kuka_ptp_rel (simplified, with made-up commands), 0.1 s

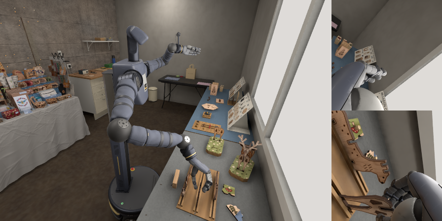R joints 12 73 -39 103 13 -64 47, 458 -547 124, -10 -56 -82, 98 -18 0, 20, tips 15 29 124, 21 65 125, 4 64 125, -12 65 122, -28 67 109. L joints 100 63 -60 135 34 -103 153, 514 291 669, 96 -25 -14, -25 -97 0, 96, tips 15 12 123, 21 -106 124, 4 -106 125, -13 -107 122, -28 -104 102. Torso joints 864. Base. Camera 300 -1036 744, -2 90 -43, 100 4 3

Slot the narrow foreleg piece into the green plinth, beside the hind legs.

R: PTP_REL {A1 -0.25, A2 -0.41, A3 -0.16, A4 -0.46, A5 -0.57, A6 0.31, A7 0.28}
R: GRIP(20.4)
